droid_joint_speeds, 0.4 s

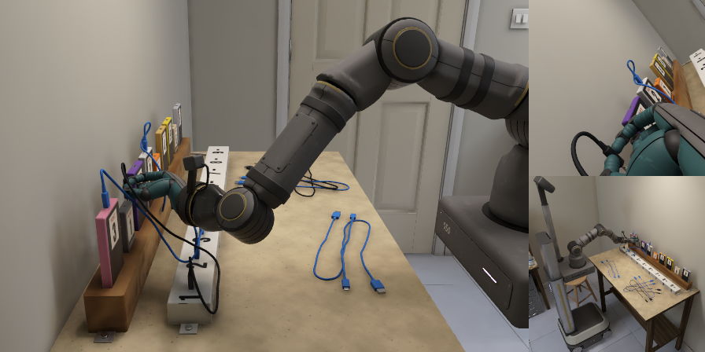R joints 2 62 20 79 47 -71 48, 710 -5 977, 100 0 -4, 0 -100 -2, 0, tips 15 30 90, 16 46 92, 5 37 53. Torso joints 564. Base. Camera 522 713 1243, -4 -94 -33, -100 4 1

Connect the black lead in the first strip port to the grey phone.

[-0.01, 0.03, 0.00, -0.04, 0.00, 0.01, -0.01, 0.99, -0.003, -0.006, 0.003, -0.004, 0.008, 0.009, 0.000, 0.000, 0.000, 0.000, 0.000, 0.000, 0.000]
